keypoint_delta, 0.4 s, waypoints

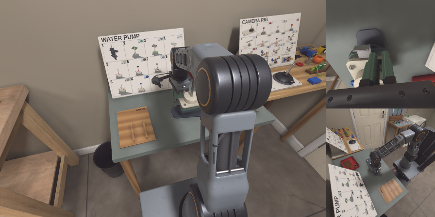R 66 492 519, 0 100 0, -34 0 94, 9. Base. Head -14 49. Camera 590, 0 75 66, 100 0 0

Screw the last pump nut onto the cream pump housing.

R502500514478500510522500488 B500500500
